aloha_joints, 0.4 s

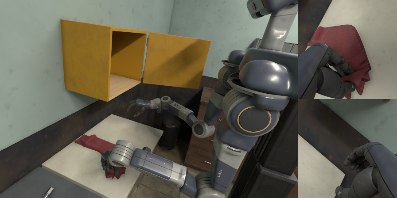R joints -14 14 46 80 60 -52 -77, 589 -256 910, 57 20 -80, 75 26 60, 44, tips 15 17 124, 21 76 125, 4 76 125, -13 77 121, -27 79 109. L joints 5 6 6 95 33 -79 -57, 454 165 857, 4 -3 -100, -69 72 -5, 9, tips 15 -31 125, 21 -54 126, 4 -55 125, -13 -52 122, -28 -55 109. Torso joints 661. Base. Camera 199 642 1428, 28 -88 -38, -93 -35 14
[0.092, 0.106, 0.100, 1.661, 0.572, -1.377, -1.002, 0.10, 0.015, -0.031, 0.125, 0.021, -0.054, 0.126, 0.004, -0.055, 0.125, -0.013, -0.052, 0.122, -0.028, -0.055, 0.109, -0.241, 0.247, 0.800, 1.401, 1.039, -0.909, -1.344, 0.46, 0.015, 0.017, 0.124, 0.021, 0.076, 0.125, 0.004, 0.076, 0.125, -0.013, 0.077, 0.121, -0.027, 0.079, 0.109, 0.661, 0.000, 0.000, 0.000]

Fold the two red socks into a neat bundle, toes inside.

[0.086, 0.107, 0.095, 1.647, 0.562, -1.368, -0.997, 0.00, 0.015, -0.036, 0.125, 0.021, -0.052, 0.125, 0.004, -0.049, 0.125, -0.013, -0.047, 0.122, -0.028, -0.049, 0.109, -0.242, 0.248, 0.799, 1.401, 1.037, -0.909, -1.343, 0.46, 0.015, 0.017, 0.124, 0.021, 0.076, 0.125, 0.004, 0.076, 0.125, -0.013, 0.077, 0.121, -0.027, 0.079, 0.109, 0.660, 0.000, 0.000, 0.000]
